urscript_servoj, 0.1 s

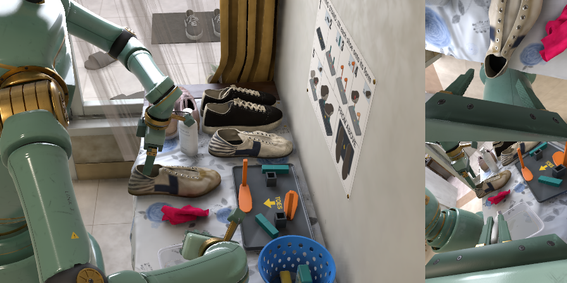R joints 25 74 -36 104 149 -66 -58, 420 -277 165, 0 84 -54, 90 -23 -36, 10. L joints 65 25 -81 112 105 -122 114, 366 74 105, -26 5 -97, -21 -98 0, 91. Torso joints 121. Base. Camera 242 -994 1028, 21 74 -63, 96 -28 0
servoj([0.4330, 1.2895, -0.6303, 1.8069, 2.5978, -1.1515, -1.0038]) # right
rq_move(232) # right
servoj([1.1425, 0.4310, -1.4144, 1.9479, 1.8244, -2.1374, 1.9845]) # left
rq_move(44) # left
set_torso([0.121])
set_base([0.000, 0.000, 0.0000])

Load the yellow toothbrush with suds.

servoj([0.4628, 1.3025, -0.6695, 1.7508, 2.6188, -1.1763, -0.8204]) # right
rq_move(255) # right
servoj([1.1420, 0.4318, -1.4137, 1.9483, 1.8245, -2.1369, 1.9812]) # left
set_base([0.000, 0.000, -0.0001])
